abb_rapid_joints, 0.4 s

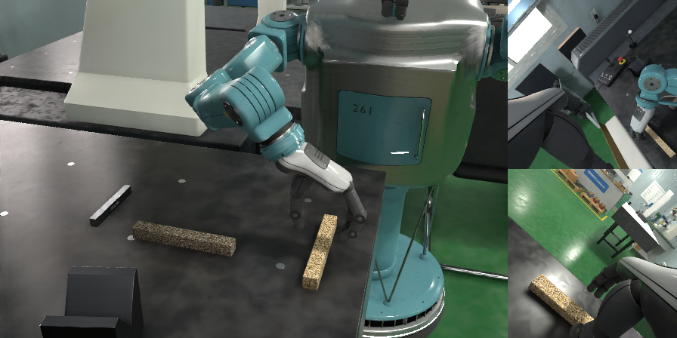R joints 98 14 -51 62 88 -88 -47, 656 -47 55, 0 1 -100, 0 100 1, 55, tips 15 12 124, 21 81 126, 4 82 125. L joints 157 8 -82 67 93 -101 60, 567 15 372, 0 0 -100, -100 0 0, 96, tips 15 12 123, 21 -106 124, 4 -106 125. Torso joints 77. Camera 1316 48 497, -85 -26 -46, -29 96 0
T_ROB_R: MoveAbsJ [97.8,13.9,-50.8,62.3,87.9,-88.5,-47.0], vmax, fine, tool0;
T_ROB_R: g_MoveTo 54.7;
T_ROB_R: Set_thumb [15.0,11.8,124.5];
T_ROB_R: Set_index [21.2,81.3,125.9];
T_ROB_R: Set_middle [4.2,81.6,125.4];
T_ROB_L: MoveAbsJ [156.5,7.6,-81.9,66.7,93.2,-101.2,60.0], vmax, fine, tool0;
T_ROB_L: g_MoveTo 96.0;
T_ROB_L: Set_thumb [15.2,12.0,123.1];
T_ROB_L: Set_index [21.2,-105.7,124.2];
T_ROB_L: Set_middle [4.1,-106.2,125.3];
Set_torso [76.8];

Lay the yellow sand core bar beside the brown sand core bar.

T_ROB_R: MoveAbsJ [94.2,14.5,-51.3,63.4,86.5,-86.1,-48.4], vmax, fine, tool0;
T_ROB_R: g_MoveTo 34.6;
T_ROB_R: Set_thumb [15.1,24.7,123.6];
T_ROB_R: Set_index [21.2,70.3,125.0];
T_ROB_R: Set_middle [4.2,72.2,124.5];
